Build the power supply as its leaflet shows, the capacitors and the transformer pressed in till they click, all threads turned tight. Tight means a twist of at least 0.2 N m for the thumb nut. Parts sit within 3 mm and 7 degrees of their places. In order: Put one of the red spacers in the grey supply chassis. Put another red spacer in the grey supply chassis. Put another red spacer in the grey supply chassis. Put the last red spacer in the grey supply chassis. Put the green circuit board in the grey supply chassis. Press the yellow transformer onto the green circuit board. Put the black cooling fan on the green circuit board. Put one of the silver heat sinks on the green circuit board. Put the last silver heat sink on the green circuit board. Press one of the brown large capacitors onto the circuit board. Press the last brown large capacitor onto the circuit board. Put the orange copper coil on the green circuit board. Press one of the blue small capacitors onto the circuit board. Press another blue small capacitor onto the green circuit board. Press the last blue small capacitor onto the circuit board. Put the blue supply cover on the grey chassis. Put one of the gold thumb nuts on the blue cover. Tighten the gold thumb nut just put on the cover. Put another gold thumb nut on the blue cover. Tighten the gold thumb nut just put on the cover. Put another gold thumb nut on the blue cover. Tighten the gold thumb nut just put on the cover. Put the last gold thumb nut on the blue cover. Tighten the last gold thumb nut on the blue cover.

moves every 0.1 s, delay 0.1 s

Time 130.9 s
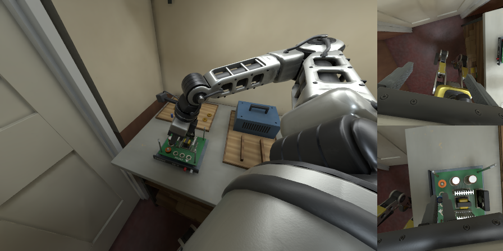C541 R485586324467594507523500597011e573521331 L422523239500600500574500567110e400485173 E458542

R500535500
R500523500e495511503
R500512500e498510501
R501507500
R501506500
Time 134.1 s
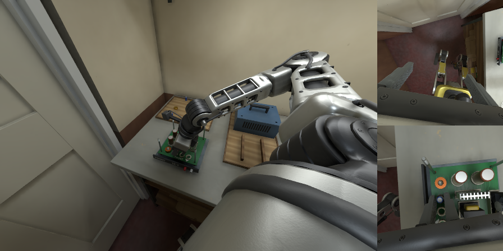C541 R485602324462592509522500598017e573528332 L422522239500600500574500567110e401485173 E458542

R500489500
R500473500
R499459503500500499504
R497457518499500497500e499486499
R494463536498499494500e490484504
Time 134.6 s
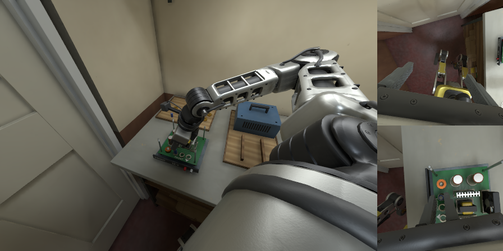C541 R485591325463592509522500597022e575526331 L422522239500600500574500567110e401485173 E458542

R492478553498498491500e478483509
R490493564498498489500
R490501570498499488500
R490505569497499487500
R491511564498498488500
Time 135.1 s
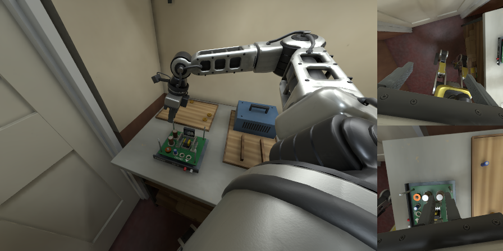C541 R480581353478598504520500598021e563519336 L422522239500600500574500568110e401485173 E458542

R491516559499498490500
R494522552500499491500
R495527543500499492500
R496530536500499493500
R498527524
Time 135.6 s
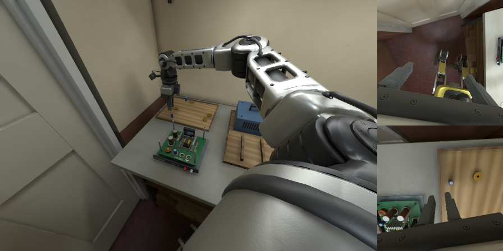C541 R476590382496600500517501599021e536523341 L422523239500600500574500567110e401485173 E458542

R499521511501500498500
R501512504
hold
hold
hold
